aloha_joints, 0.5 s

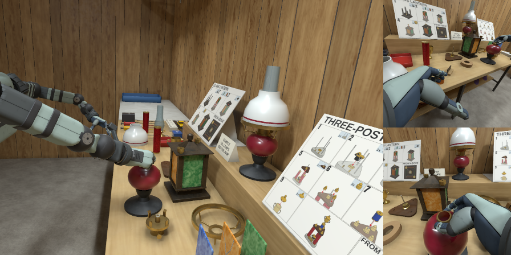R joints 121 51 32 103 -5 5 -10, 596 -186 166, 19 76 -62, 97 -22 2, 17, tips 13 18 104, 13 57 105, 5 38 53, -9 37 47. L joints 131 101 38 97 38 -41 -66, 400 364 109, -10 -81 -57, -99 13 0, 81, tips 13 10 103, 18 -89 104, 3 -90 105, -11 -90 102. Torso joints 709. Base. Camera 524 -988 502, 26 93 -25, 97 -25 8
[2.280, 1.764, 0.666, 1.700, 0.656, -0.721, -1.146, 1.00, 0.013, 0.010, 0.103, 0.018, -0.089, 0.104, 0.003, -0.090, 0.105, -0.011, -0.090, 0.102, 2.116, 0.897, 0.553, 1.791, -0.088, 0.084, -0.178, 0.21, 0.013, 0.018, 0.104, 0.013, 0.057, 0.105, 0.005, 0.038, 0.053, -0.009, 0.037, 0.047, 0.709, 0.000, 0.000, 0.000]

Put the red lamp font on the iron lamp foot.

[2.281, 1.762, 0.663, 1.698, 0.653, -0.722, -1.145, 1.00, 0.013, 0.010, 0.103, 0.018, -0.089, 0.104, 0.003, -0.089, 0.105, -0.011, -0.090, 0.102, 2.101, 0.892, 0.552, 1.785, -0.100, 0.089, -0.183, 0.01, 0.015, 0.035, 0.100, 0.015, 0.041, 0.100, 0.005, 0.037, 0.054, -0.009, 0.036, 0.047, 0.709, 0.000, 0.000, 0.000]
